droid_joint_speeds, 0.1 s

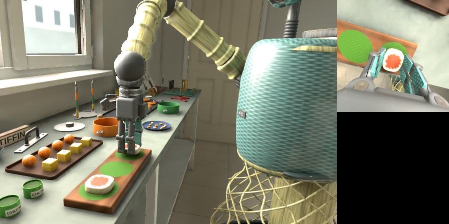R joints 128 5 55 103 126 58 97, 628 157 52, 0 -1 -100, -36 -93 1, 47. Torso joints 476. Camera 640 855 331, -17 -95 -24, -99 16 5

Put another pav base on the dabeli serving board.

[-0.04, -0.02, -0.03, -0.01, -0.02, -0.03, 0.00, 0.60, 0.000]
